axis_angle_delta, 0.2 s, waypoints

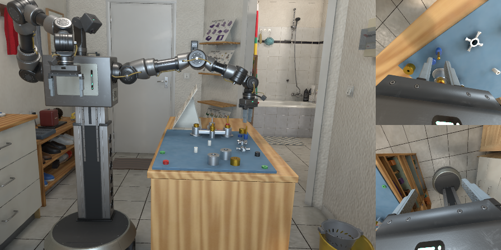R 453 61 1144, 0 0 -100, 0 -100 0, 110. L 122 916 980, 0 0 -100, 64 -77 0, 30. Base. Camera 1725 524 1292, -98 4 -21, 3 100 3

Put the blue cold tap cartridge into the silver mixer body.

right position: 0.0 0.0 0.0
left position: 0.0 -0.1 -1.2
base: 0.0 0.0 0.0
